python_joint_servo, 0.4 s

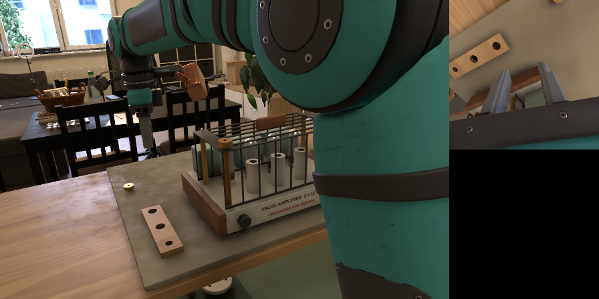R joints 16 13 83 0 85 111, 760 -205 176, -1 0 -100, 80 -60 0, 38. Camera 146 177 399, 65 -67 -35, -73 -68 -6
arm.servo_j([0.283, 0.224, 1.440, -0.005, 1.480, 1.932])
arm.gripper.move(0.038)

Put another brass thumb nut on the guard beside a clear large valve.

arm.servo_j([0.245, 0.385, 1.323, 0.006, 1.433, 1.677])
